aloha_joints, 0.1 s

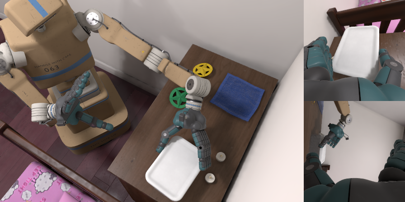R joints 40 -8 128 50 -61 -37, 562 71 217, 51 81 27, -37 -8 93, 156, tips 0 -124 161, 43 121 166, 14 121 166, -14 121 166, -43 121 166. L joints 69 42 59 74 -76 37, 843 267 96, 62 -62 -48, -77 -60 -21, 156, tips 0 92 178, 43 -94 183, 14 -94 183, -14 -94 183, -43 -94 183. Torso joints 259. Camera 1100 59 1126, -44 19 -88, 48 88 -5
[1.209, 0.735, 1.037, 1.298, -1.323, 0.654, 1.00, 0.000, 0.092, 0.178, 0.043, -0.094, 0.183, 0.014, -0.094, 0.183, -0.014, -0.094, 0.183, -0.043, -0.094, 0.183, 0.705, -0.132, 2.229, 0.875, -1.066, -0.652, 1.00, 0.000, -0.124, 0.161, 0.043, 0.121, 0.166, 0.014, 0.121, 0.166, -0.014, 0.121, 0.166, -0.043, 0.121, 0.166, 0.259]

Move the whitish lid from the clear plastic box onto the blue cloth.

[1.192, 0.746, 1.066, 1.301, -1.321, 0.675, 0.93, 0.000, 0.069, 0.183, 0.043, -0.083, 0.187, 0.014, -0.083, 0.187, -0.014, -0.083, 0.187, -0.043, -0.083, 0.187, 0.704, -0.134, 2.229, 0.874, -1.066, -0.652, 1.00, 0.000, -0.124, 0.161, 0.043, 0.121, 0.165, 0.014, 0.121, 0.165, -0.014, 0.121, 0.165, -0.043, 0.121, 0.165, 0.259]
